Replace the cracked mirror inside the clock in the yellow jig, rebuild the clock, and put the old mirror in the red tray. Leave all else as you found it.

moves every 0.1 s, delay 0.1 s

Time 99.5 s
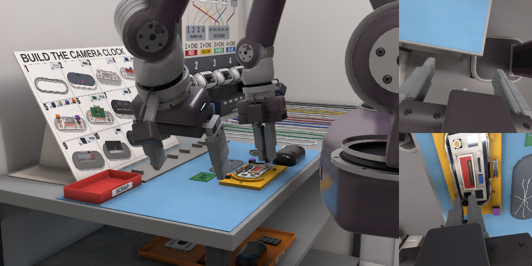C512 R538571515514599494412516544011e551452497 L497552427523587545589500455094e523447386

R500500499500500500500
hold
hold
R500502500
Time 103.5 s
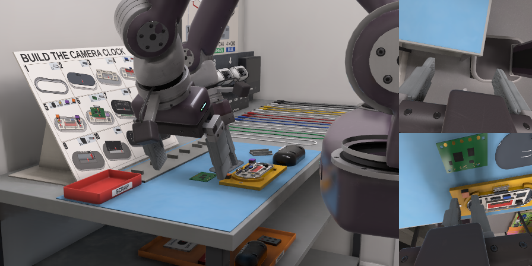C512 R516570497531594484545500589020e533460489 L497552427523587545589500455094e523447386

R503501499500500500496
R505504498
R505506498
R504506499
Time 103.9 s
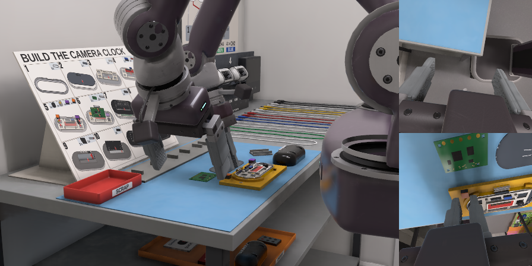C512 R517571497531594484545500589016e533460489 L497552427523587545589500455094e523447386

R502504500
hold
hold
R501499499500500501493
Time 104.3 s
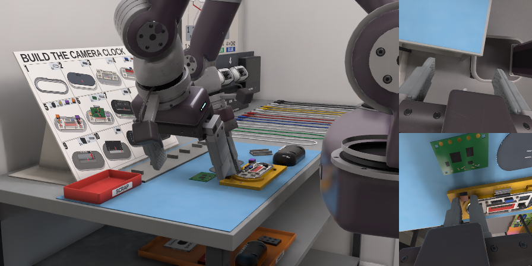C512 R517573497531594484545500589016e532461489 L497552427523587545589500455094e523447386

hold
hold
hold
R500498500
R501494500
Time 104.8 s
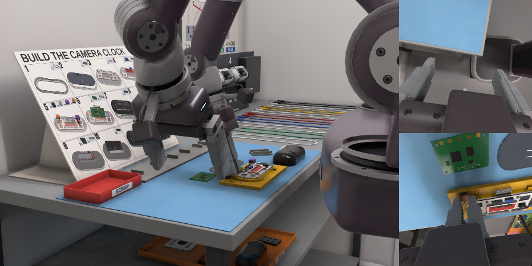C512 R517573497530594484545500589011e532461489 L497552427523587545589500455094e523447386

R502489500501500499500
R506489500502500496500
R511491501502500493500
R516495503503500491500
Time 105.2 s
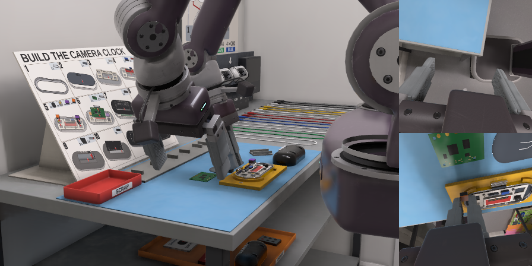C512 R519569497534593486545497589011e533459488 L497552427523587545589500455094e523447386

R518498503504501489500
R515501502503501491500
R509501501502500495500
R505501500
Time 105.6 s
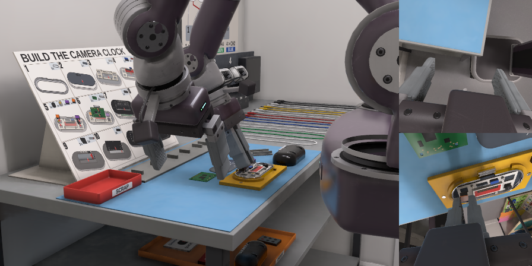C512 R525569498545588489545488588011e532460488 L497552427523587545589500455094e523447386

R502500499500500499500
R501499499500500499500
hold
R501500500
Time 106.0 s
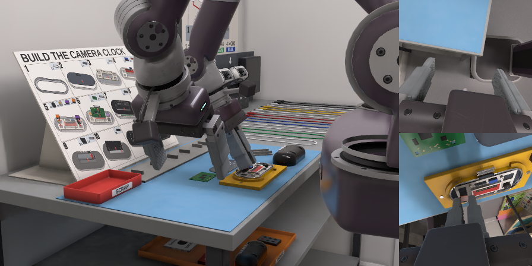C512 R526569498547588490545487588011e531461488 L497552427523587545589500455094e523447386

R501502500
R501504500499500501500
R501504500
R501503500
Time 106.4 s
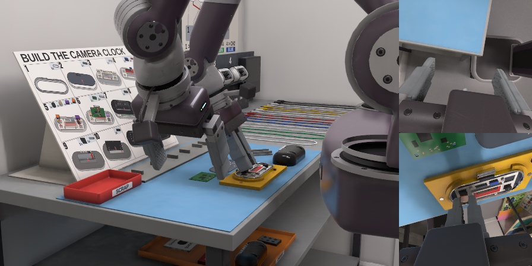C512 R526571498546588489545488589011e531462489 L497552427523587545589500455094e523447386

R499501499
R498500499
R499500499500500501500
R501501500499500504500
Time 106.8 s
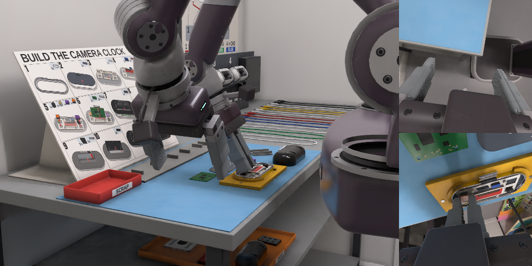C512 R525571498546588489545488589011e531462489 L497552427523587545589500455094e523447386

R502501500497499511500
R503501501495499516500
R503500501496499512500
hold
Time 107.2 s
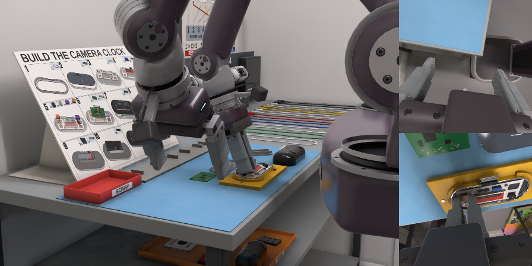C512 R526572499532594485545499589011e535459490 L497552427523587545589500454094e523447386

hold
hold
R501500499500500500503
hold
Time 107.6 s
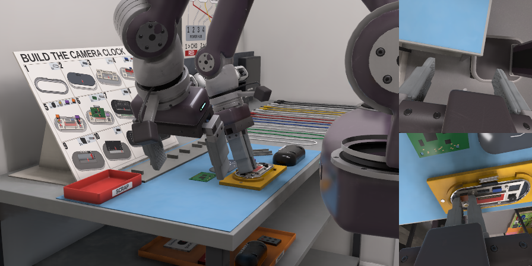C512 R526572499530594484544501590011e537458491 L497552427523587545589500455094e523447386

R501498500
R501493500
R501488502
R502490512
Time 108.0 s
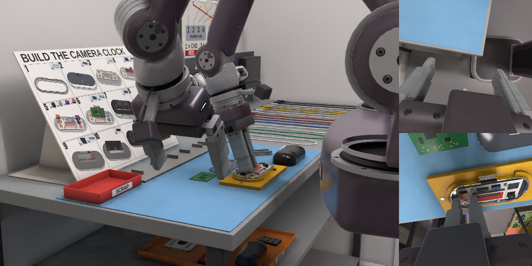C512 R526571499530594484544501590014e537457491 L497552427523587545589500455094e523447386

R505494524500501499510
R507497540
R509499550
R510500550501500500500
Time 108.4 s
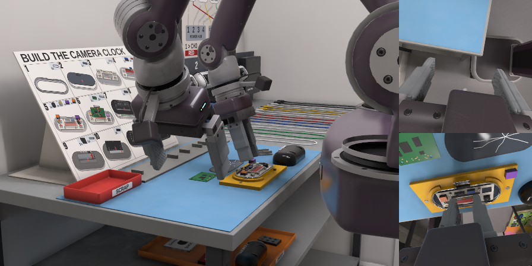C512 R528568511530594484545501589024e540457496 L497552427523586545589500455094e523447386

R509500543
R506501528
R503503515
hold
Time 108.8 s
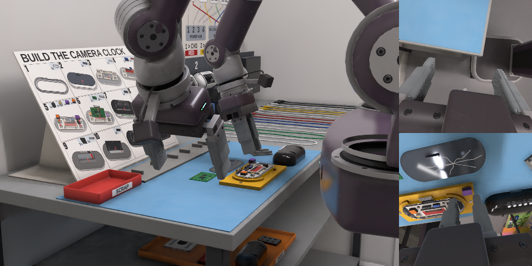C512 R531569527530594484546501589024e543461505 L498552427523587545589500455094e523447386

R501500501
hold
hold
R503502498500500500495
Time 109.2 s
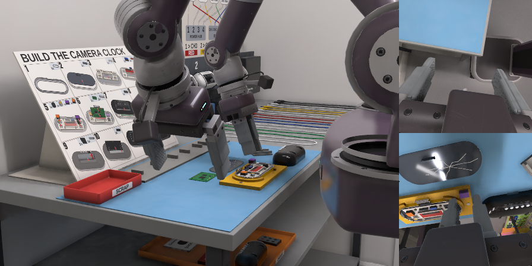C512 R531570528531594484545500589024e543462506 L497552427523587545589500455094e523447386

R505504496
R505506496
R503506497
R502505498
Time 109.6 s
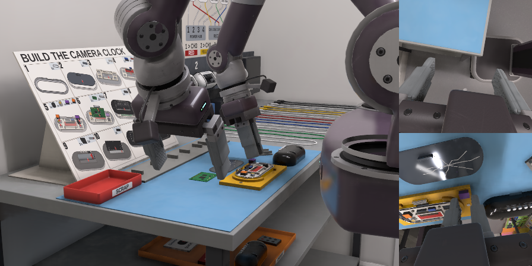C512 R533572527531594484545500589019e543462506 L497552427523587545589500455094e523447386

hold
hold
R501499500501500500494
hold
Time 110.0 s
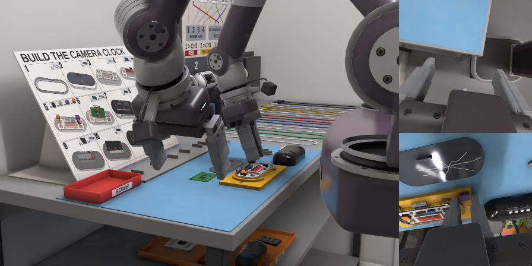C512 R533573526531594484545500589017e542463507 L497552427523587545589500455094e523447386

R500498499
R500493499
R501489498499500500500
R502489492497500499500
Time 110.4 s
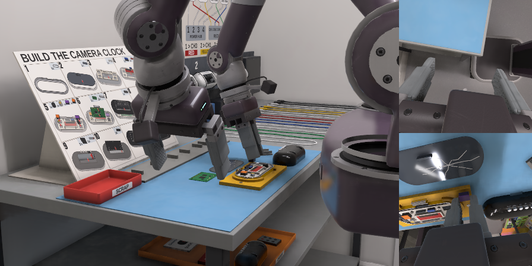C512 R533571527531594485545500589016e543462506 L497552427523587545589500455094e523447386

R503491485494500497500
R504495479492500496500
R504498477491500495500
R504500481493500496500
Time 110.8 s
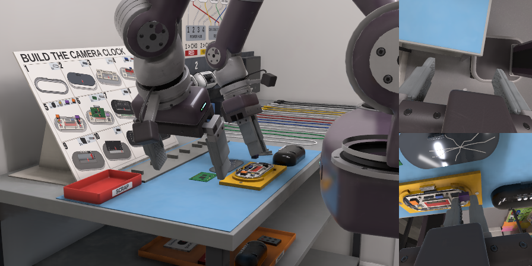C512 R534569520535591477545506589016e543461505 L497552427523587545589500455094e523447386

R503501488495500498500
Re494500506
hold
R501500499
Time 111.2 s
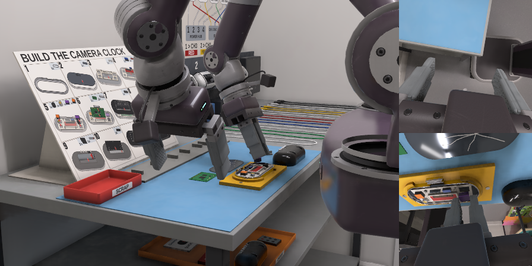C512 R535569516537588471545510589016e541462505 L497552427523587545589500455094e523447386

hold
hold
R500502499e496500503 Le500501500
R500504499
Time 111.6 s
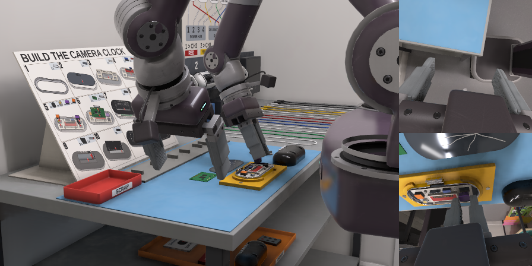C512 R535569516537588471546510588016e541462505 L497552427523587545589500455094e523447386

R500504499
R501503499
R500501500
R500500502
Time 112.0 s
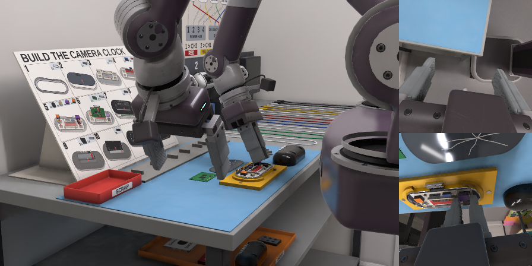C512 R535571516537588471546510588016e540463506 L497552427523587545589500455094e524447386

R500500501501500501500
R500500500504500502500
R501501498509500504500
R501502497513501507500
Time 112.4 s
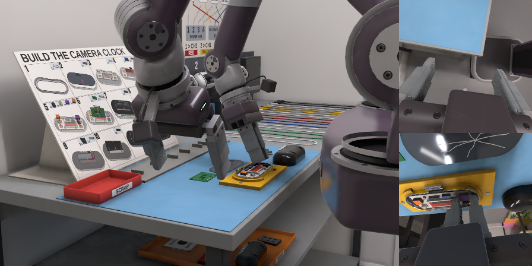C512 R534572516535590475546507589016e540462506 L497552427523587545589500455094e524447386

R501501498510501505500
hold
R500499500
hold
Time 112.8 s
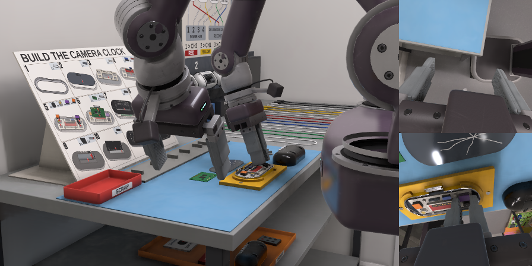C512 R535572516530594485546499589016e541458502 L497552427523587545589500455094e523447386

R501499499500499500503
hold
R501498499
R501493500
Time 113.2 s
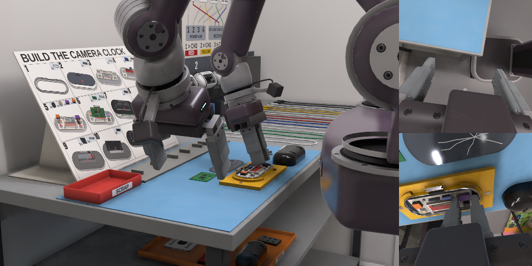C512 R535572515531594485545500589019e541458502 L497552427523587545589500455094e524447386

R500488500
R497488498499496502500
R493491497498489504531
R486495495496480507500
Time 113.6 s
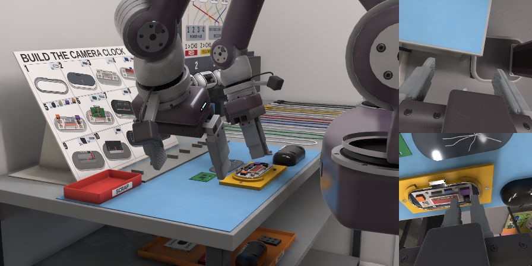C512 R534568515529594485541501591021e543456500 L497552427523587545589500455094e524447386

R480497493495472510500
R475498492495465511500
R473499491495462512500
R472499491496460512500
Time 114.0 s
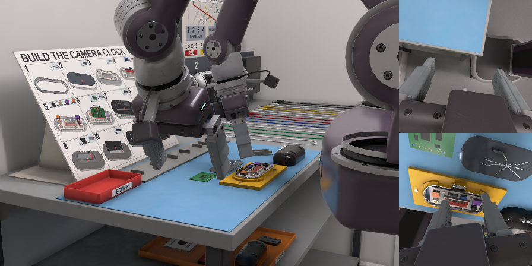C512 R524568513522597490498511599050e542454496 L497552427523587545589500455094e524447386

R472499491497460512500
R472499491498459511500
R473499491500460511500
R475499492501463510500
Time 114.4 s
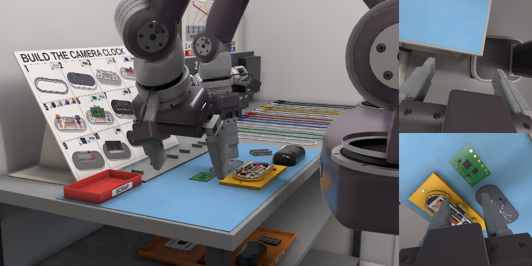C512 R512568509510599496441509580050e539453492 L497552427523587545589500455094e524447386

R478500493501467508500
R484505495501476505500
R490511497501485504500
R496514498501493502500
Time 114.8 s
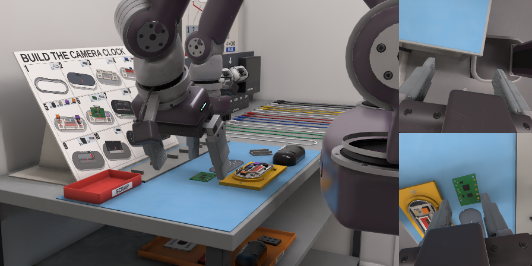C512 R504569507501600500413501549050e537454489 L497552427523587545589500455094e524447386

R500513499
R501508499
hold
hold
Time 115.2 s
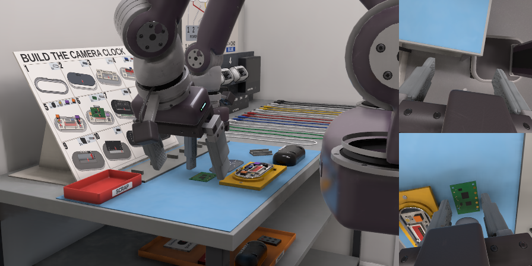C512 R503574507500600500411500545050e534458490 L497552427523587545589500455094e524447386

hold
R501503500500500500496
R501507501
R501509501
R501508500
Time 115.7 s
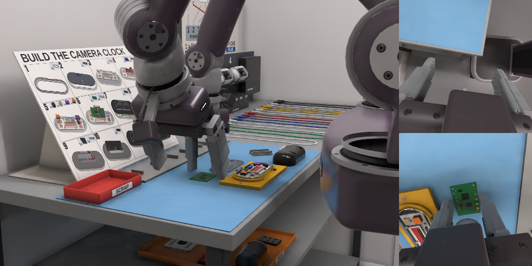C512 R503575507500600500411500545046e533459490 L497552427523587545589500455094e524447386

R501505499
R501501499500500501500
R501500499
hold
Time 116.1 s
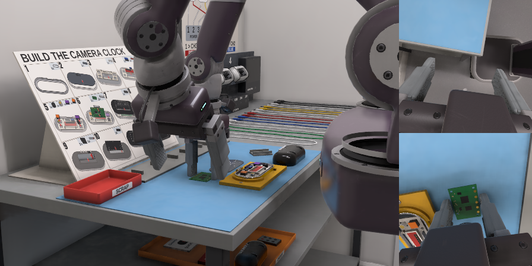C512 R503578507500600500411500545046e533460491 L497552427523587545589500455094e524447386

hold
R501500499500500500488
hold
hold
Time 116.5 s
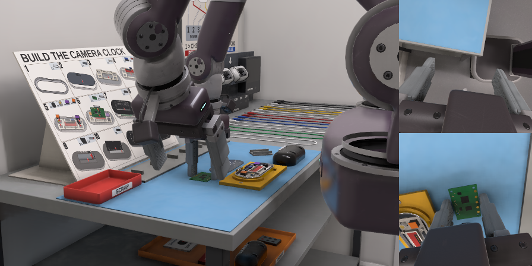C512 R503578507500600500411500545041e533460491 L497552427523587545589500455094e524447386

hold
R500497500
R500492500
R502484500
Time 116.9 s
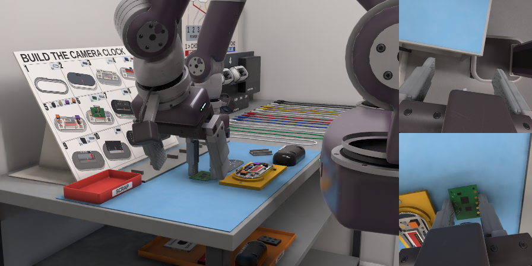C512 R503577507500600500411500545041e533460491 L497552427523587545589500455094e524447386

R504478499
R512480499
R523488500
R535495501
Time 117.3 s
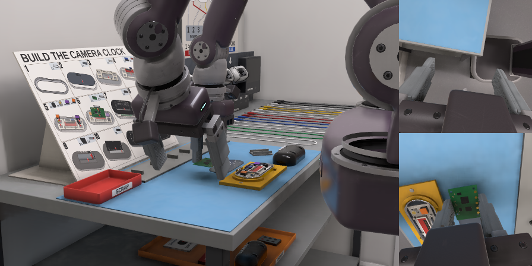C512 R507570507499600500411499545041e537454489 L497552427523587545589500454094e524447386

R546499501
R547499501
R541499501
R528501500500501499500
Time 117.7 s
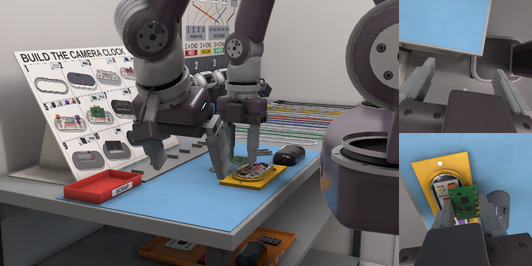C512 R524569507499600500411499545041e546449490 L498552427523587545589500454094e524447386

R515505500
R506506500
R503503500
hold
